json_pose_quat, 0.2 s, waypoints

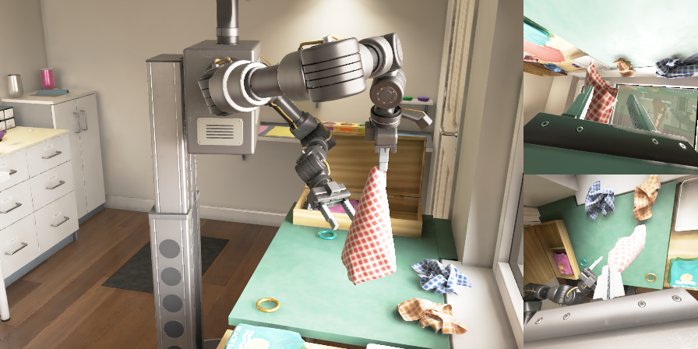R 447 -262 382, 7 34 -94, -10 -93 -35, 2. L 381 -135 176, 43 -75 -50, 87 50 0, 61. Base. Camera 209 -1473 742, -4 95 -31, 100 4 1
{"right": {"position": [0.447, -0.262, 0.382], "rotation": [0.174, -0.983, 0.058, -0.028], "gripper": 0.002}, "left": {"position": [0.381, -0.135, 0.176], "rotation": [0.431, 0.432, 0.751, -0.250], "gripper": 0.061}, "base": [0.000, 0.000, 0.000]}

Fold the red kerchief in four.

{"right": {"rotation": [0.172, -0.983, 0.051, -0.029], "gripper": 0.003}, "left": {"position": [0.382, -0.135, 0.176], "rotation": [0.433, 0.435, 0.749, -0.251]}}
